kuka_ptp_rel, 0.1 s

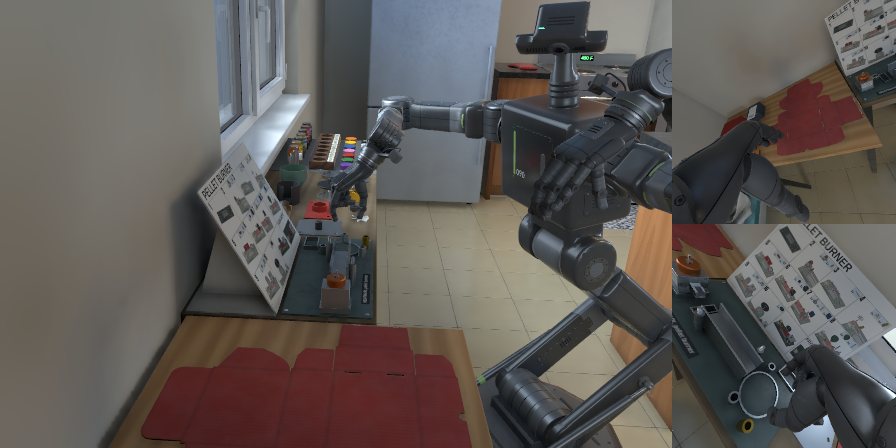R joints 91 59 -87 125 52 -74 68, 478 -204 102, -1 0 -100, 100 5 -1, 33, tips 15 14 125, 15 80 125, 6 44 74, -10 40 66, -22 39 59. L joints -43 84 100 121 96 -101 25, 327 429 334, 0 0 -100, -100 0 0, 96, tips 15 12 123, 21 -106 124, 4 -106 125, -13 -107 122, -28 -104 102. Torso joints 200. Base. Camera 922 1155 630, -27 -89 -36, -96 28 2

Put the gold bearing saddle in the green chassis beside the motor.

R: PTP_REL {A1 -0.95, A2 4.52, A3 0.46, A4 1.72, A5 -0.71, A6 -0.36, A7 1.70}
R: GRIP(34.7)
